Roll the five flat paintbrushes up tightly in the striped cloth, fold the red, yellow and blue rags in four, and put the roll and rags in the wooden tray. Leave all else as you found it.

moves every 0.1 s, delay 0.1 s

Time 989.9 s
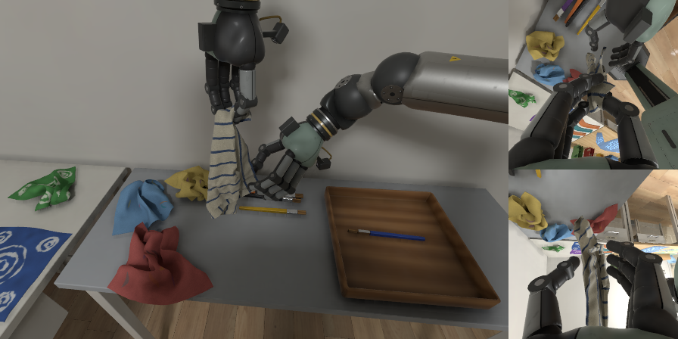C541 R503586343427565477529499404041t500470645i523528646m500528647r477528647e609527298 L495550344493600495559500419000t500504644i523506644m500489650r477505644e458476272

hold
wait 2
Rt500502500i500499500m500498500r500498500
Rt500505500i500495500m500495500r500495500
Rr500495500
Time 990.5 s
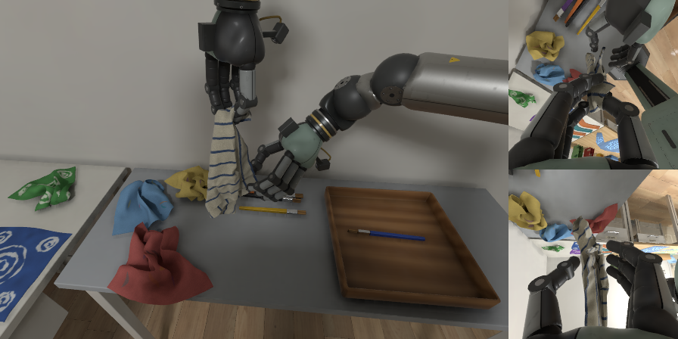C541 R503586343427565477529500404039t500471645i523528646m500527647r477527647e610527298 L495550344493600495559500419000t500504644i523506644m500489650r477505644e458476272

R499499499t500505500i500495500m500495500r500495500
Rt500505500i500495500m500495500r500495500
Rt500505500i500496500m500495500r500495500
Rt500505500i500496500m500495500r500495500
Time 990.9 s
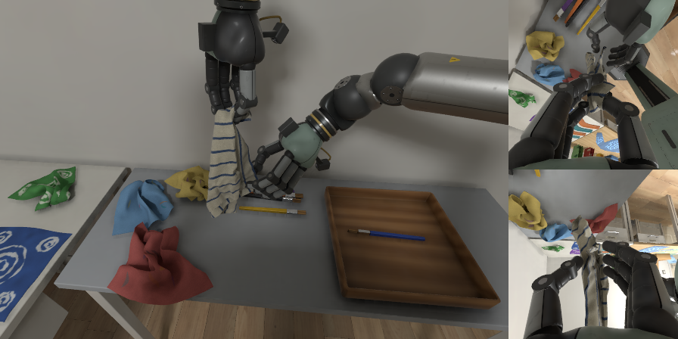C541 R503586343427564477529500404027t500476645i523521646m500521647r477521647e609527298 L495550344493600495559500419000t500504644i523506644m500489650r477505644e458476272

Rt500505500i500496500m500495500r500495500
Rt500505500i500496500m500495500r500495500
Rt500505500i500496500m500495500r500494500
Rt500505500i500496500m500495500r500494500
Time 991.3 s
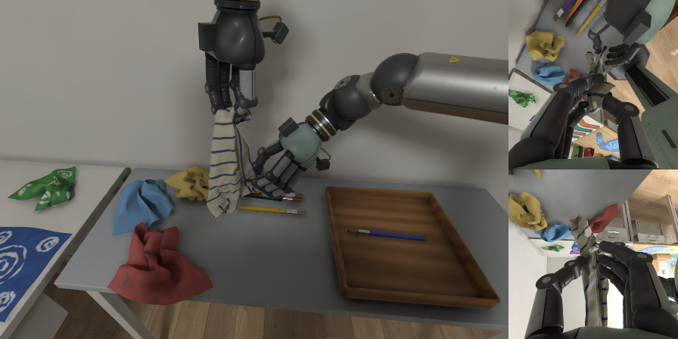C541 R503586343427565477529500404016t500482645i523517646m500516647r477515647e609527298 L495550344493600495559500419000t500504644i523506644m500489650r477505644e458476272

Rt500505500i500496500m500495500r500494500
Rt500505500i500495500m500495500r500494500
Rt500505500i500495500m500495500r500494500
Rt500505500i500495500m500495500r500494500
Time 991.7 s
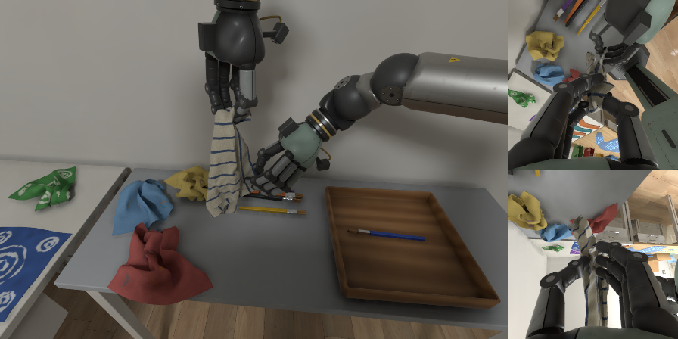C541 R503586343427565477529500404005t500487645i523512646m500510647r477508647e609527298 L495550344493600495559500419000t500504644i523506644m500489650r477505644e458476272

Rt500505500i500495500m500495500r500494500
Rt500505500i500495500m500495500r500494500
Rt500505500i500495500m500494499
Rt500506499i500495500m500493499
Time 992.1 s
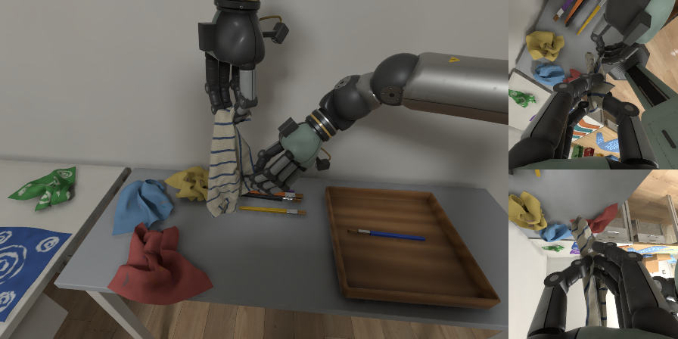C541 R503586343427565477529500404000t500491646i523506647m500507648r477502647e609527298 L495550344493600495559500419000t500504644i523506644m500489650r477505644e458476272

Rt500502499i500495500m500497498r500499499
Rt500506497i500499499m500494497r500498498
Rt500511495i500497498m500491496r500496498
Rt500515493i500496498m500489496r500494498
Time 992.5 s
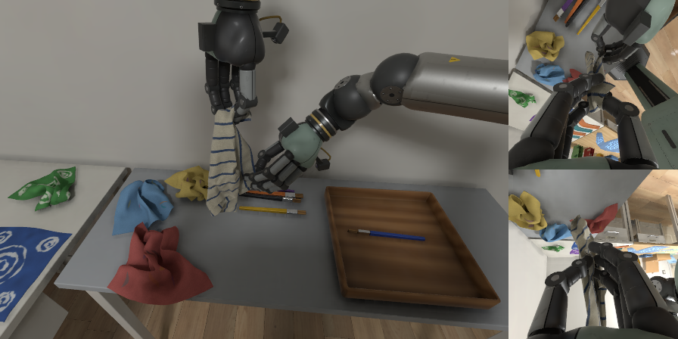C541 R503586343427565477529500404000t500491646i523502646m500508648r477499646e609527298 L495550344493600495559500419000t500504644i523506644m500489650r477505644e458476272

Rt500516493i500496498m500488496r500495498
Rm500488495
hold
hold
